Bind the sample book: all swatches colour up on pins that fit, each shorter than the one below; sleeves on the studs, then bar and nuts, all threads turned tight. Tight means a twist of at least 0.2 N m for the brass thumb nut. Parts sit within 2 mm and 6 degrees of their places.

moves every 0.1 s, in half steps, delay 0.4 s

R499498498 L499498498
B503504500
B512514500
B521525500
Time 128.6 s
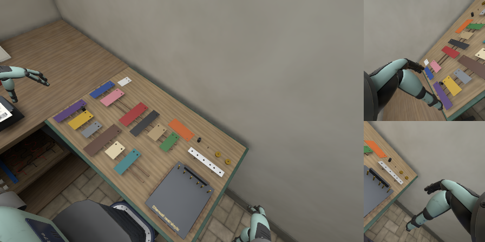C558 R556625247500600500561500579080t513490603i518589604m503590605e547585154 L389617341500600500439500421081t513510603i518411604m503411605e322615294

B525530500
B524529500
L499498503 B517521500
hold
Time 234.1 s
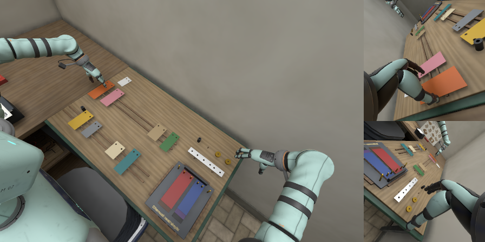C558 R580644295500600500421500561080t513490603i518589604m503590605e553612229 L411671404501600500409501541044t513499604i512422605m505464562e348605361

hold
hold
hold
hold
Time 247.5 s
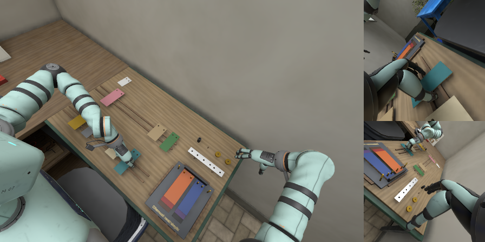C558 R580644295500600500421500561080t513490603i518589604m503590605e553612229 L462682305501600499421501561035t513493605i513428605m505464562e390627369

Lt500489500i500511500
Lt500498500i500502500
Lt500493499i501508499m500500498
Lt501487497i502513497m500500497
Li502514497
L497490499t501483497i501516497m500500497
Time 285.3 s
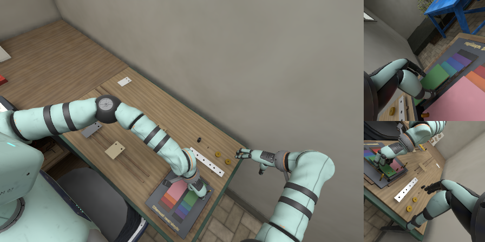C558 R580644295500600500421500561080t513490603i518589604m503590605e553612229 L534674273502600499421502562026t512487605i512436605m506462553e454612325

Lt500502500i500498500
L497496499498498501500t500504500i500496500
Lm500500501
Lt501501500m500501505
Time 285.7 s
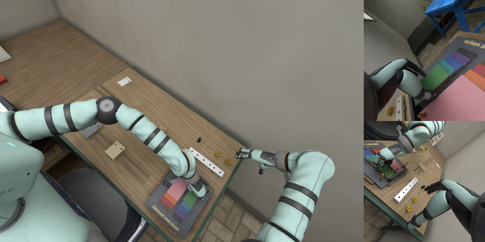C558 R580644295500600500421500561080t513490603i518589604m503590605e553612229 L534676273502600499421502562028t512489605i512434605m506462553e454613325

Li501499500
Lm500500505
Lm500500504
Lm500500504
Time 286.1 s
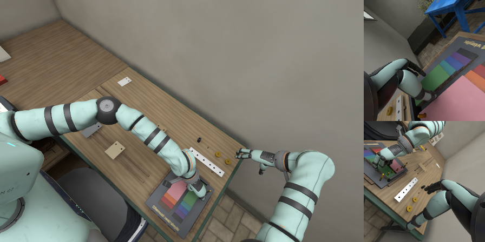C558 R580644295500600500421500561080t513490603i518589604m503590605e553612229 L534676273501600499421502561033t512492605i512431605m506462553e454613324

Lt500499500
L496496500m500500502
L496484500
L494468500t500503500i500496500m500500501
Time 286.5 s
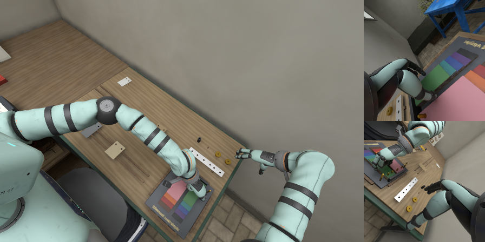C558 R580644295500600500421500561080t513490603i518589604m503590605e553612229 L534676273501600499421502561033t513492605i513430605m506463558e454613324

L483458507t500508500i500492500
L468458517
L440474533e469458556
L416490549
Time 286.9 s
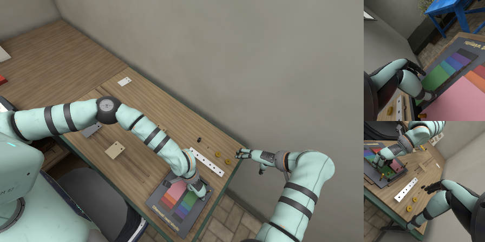C558 R580644295500600500421500561080t513490603i518589604m503590605e553612229 L534675273501600499421502561032t513491605i513430605m506463561e454613325

L406498555
L401500555
L401500555
L403500554
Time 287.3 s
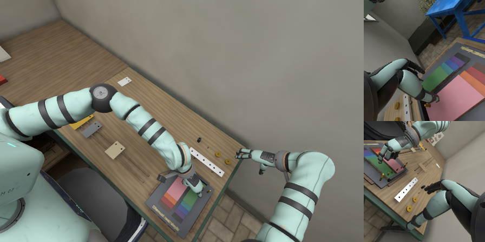C558 R580644295500600500421500561080t513490603i518589604m503590605e553612229 L527668277502600499421502561043t512498605i513423606m506463562e450604333

L403502554e424482557
L401502555
L401502555
L401502555
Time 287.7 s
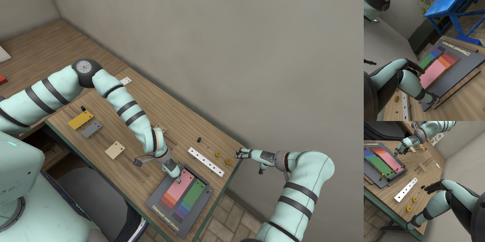C558 R580644295500600500421500561080t513490603i518589604m503590605e553612229 L507668289503600499421503561044t513500605i513422605m506463562e436597349

L403502554
L403502554
L403502554
L402502552
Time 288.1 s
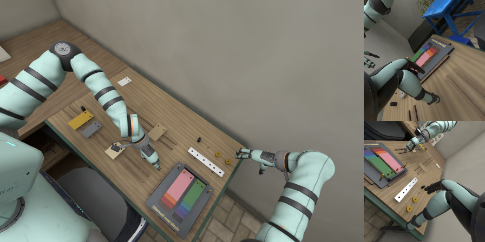C558 R580644295500600500421500561080t513490603i518589604m503590605e553612229 L486668302503600499421503561044t513500605i513422605m506463562e417594361

L403502554
L403502554
L403502554
L403502554
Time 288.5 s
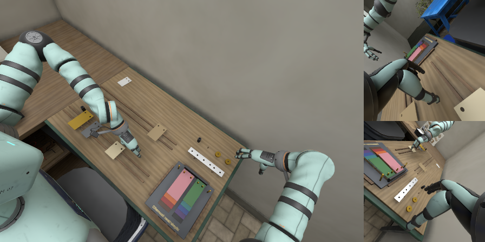C558 R580644295500600500421500561080t513490603i518589604m503590605e553612229 L466669314503600499421503561044t513499605i513422605m506463562e393593368

L405502553
L405502553
L404502556
L404500556
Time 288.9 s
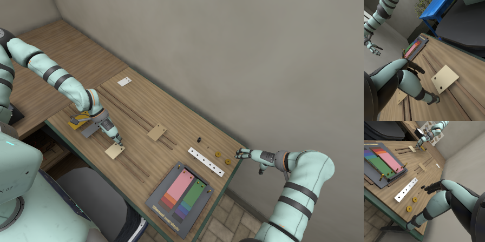C558 R580644295500600500421500561080t513490603i518589604m503590605e553612229 L445669326503600499421503561044t513499605i513422605m506463562e366593366

L404500556
L406502555
L414502550
L428504542
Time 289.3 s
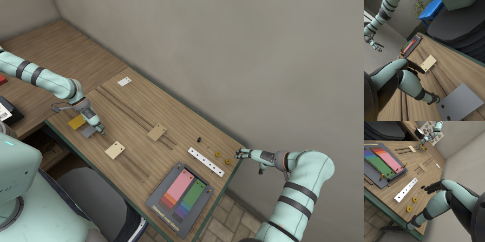C558 R580644295500600500421500561080t513490603i518589604m503590605e553612229 L425670338502600499421503561044t513499605i513422605m506463562e342594354

L453514528
L476520514501500504500
L491514504
L497504499
